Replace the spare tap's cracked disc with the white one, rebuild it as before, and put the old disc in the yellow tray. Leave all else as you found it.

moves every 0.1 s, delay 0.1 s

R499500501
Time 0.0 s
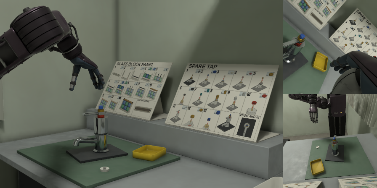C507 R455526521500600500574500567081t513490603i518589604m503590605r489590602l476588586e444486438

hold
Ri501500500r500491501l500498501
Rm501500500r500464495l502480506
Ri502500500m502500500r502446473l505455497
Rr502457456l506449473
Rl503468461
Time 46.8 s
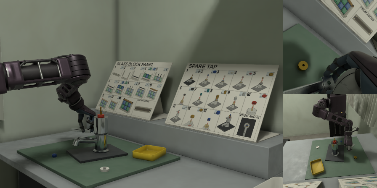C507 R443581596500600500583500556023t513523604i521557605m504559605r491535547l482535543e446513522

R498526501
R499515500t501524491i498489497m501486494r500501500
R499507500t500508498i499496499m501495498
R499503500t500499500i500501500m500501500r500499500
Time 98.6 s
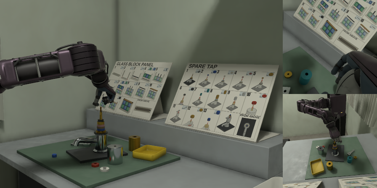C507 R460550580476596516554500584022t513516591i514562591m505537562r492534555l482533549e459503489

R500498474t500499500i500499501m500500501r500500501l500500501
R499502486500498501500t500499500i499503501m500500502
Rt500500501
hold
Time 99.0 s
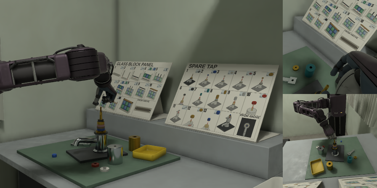C507 R461549571470594517548500588020t514516590i514561591m505537562r492534555l482533550e461506476

hold
R499509500
R499519500e501506502
R499527500e501507501
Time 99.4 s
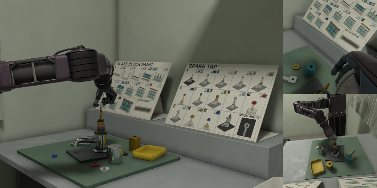C507 R461551571470594516548500588021t513517591i514562591m505537562r492534555l482533550e461506476

R499530500e501510501
R498527500e501511501
R499522500t501505499i501495500e501510501
R499513500e501508501
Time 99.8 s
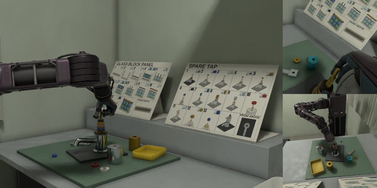C507 R461563571470594516548500588021t513517591i514562591m505537562r492534555l482533550e461510477

R499505500t501505500i501495500
Ri500495500
Ri500495500
Rt500498500i500499500
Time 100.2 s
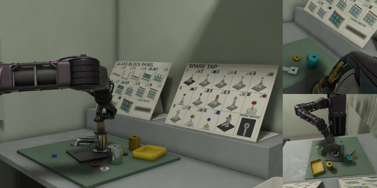C507 R461565571470594517548500588012t514522591i514556592m505537562r492534555l482533550e462512477

Rt499500499i500498499r500500499
Rt500503498i501496497m500500497r500500498l501500498
R498498500t500505498i501494497r500500497
R498496500
R498489500t500505499i501493498m500500497r500500498l501500498
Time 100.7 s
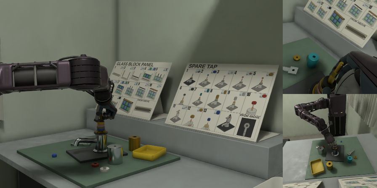C507 R461565571470594516548500588011t514522590i515555591m505537560r492534554l482533548e462512477

R498481500r500500498
R498475500i501492498m500500497r500500498l500500498
R498472500t501505498m500500497r500500498l500500498
R498471500r500500498
